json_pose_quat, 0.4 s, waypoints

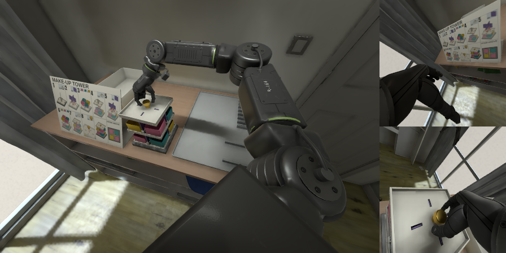R 571 -170 241, -1 -2 -100, 29 96 -3, 25, tips 13 13 104, 13 65 106, 5 37 62, -8 34 55, -18 33 49. L 504 264 306, 0 0 -100, -100 0 0, 81, tips 13 10 103, 18 -89 104, 3 -90 105, -11 -90 102, -24 -88 86. Base. Head -38 49. Camera 115 -49 582, 52 -40 -76, -61 -79 0
{"right": {"position": [0.571, -0.170, 0.241], "rotation": [0.002, -0.145, -0.989, 0.013], "gripper": 0.025, "thumb": [0.013, 0.013, 0.104], "index": [0.013, 0.065, 0.106], "middle": [0.005, 0.037, 0.062], "ring": [-0.008, 0.034, 0.055], "little": [-0.018, 0.033, 0.049]}, "left": {"position": [0.504, 0.264, 0.306], "rotation": [0.000, 0.707, -0.707, -0.001], "gripper": 0.081, "thumb": [0.013, 0.010, 0.103], "index": [0.018, -0.089, 0.104], "middle": [0.003, -0.090, 0.105], "ring": [-0.011, -0.090, 0.102], "little": [-0.024, -0.088, 0.086]}, "base": [0.000, 0.000, 0.000], "head": [-0.662, 0.854]}

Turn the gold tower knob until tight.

{"right": {"position": [0.571, -0.168, 0.242], "rotation": [-0.002, 0.033, -0.999, 0.000], "gripper": 0.026, "ring": [-0.008, 0.034, 0.056]}, "left": {"position": [0.504, 0.265, 0.305], "rotation": [0.001, 0.707, -0.707, -0.001]}, "head": [-0.660, 0.853]}
